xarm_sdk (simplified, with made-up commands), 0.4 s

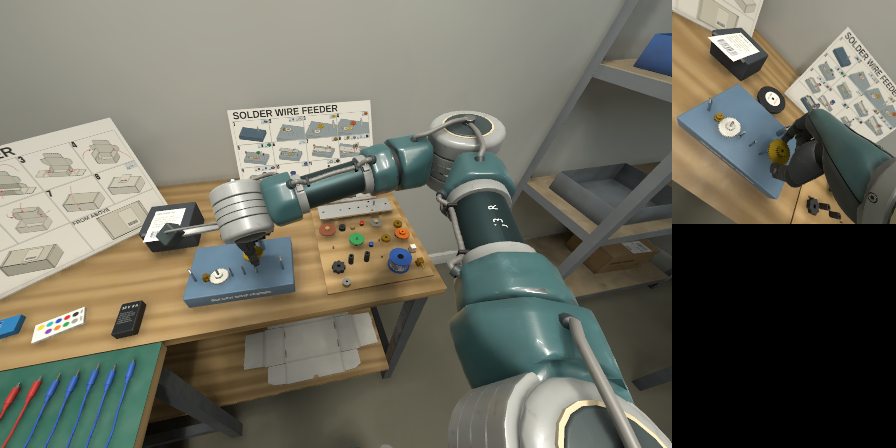R 520 -79 121, 0 0 -100, 98 -19 0, 21, tips 15 22 124, 15 70 125, 7 45 63, -10 43 56, -22 42 51. Base. Head -31 44. Camera 123 -45 550, 61 -37 -70, -52 -86 0
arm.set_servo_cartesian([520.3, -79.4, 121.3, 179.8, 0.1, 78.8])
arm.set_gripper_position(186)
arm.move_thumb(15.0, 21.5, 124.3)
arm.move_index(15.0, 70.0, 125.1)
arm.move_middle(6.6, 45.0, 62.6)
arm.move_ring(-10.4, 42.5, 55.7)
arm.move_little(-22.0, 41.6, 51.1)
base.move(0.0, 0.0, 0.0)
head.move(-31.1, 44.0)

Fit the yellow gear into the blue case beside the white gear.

arm.set_servo_cartesian([547.0, -25.6, 103.6, 179.7, -0.1, 78.8])
arm.set_gripper_position(52)
arm.move_thumb(16.1, 37.5, 121.1)
arm.move_index(17.0, 54.9, 121.2)
arm.move_ring(-10.7, 42.8, 55.4)
arm.move_little(-21.2, 40.8, 51.8)
base.move(-0.1, -0.2, 0.0)
head.move(-31.0, 44.0)
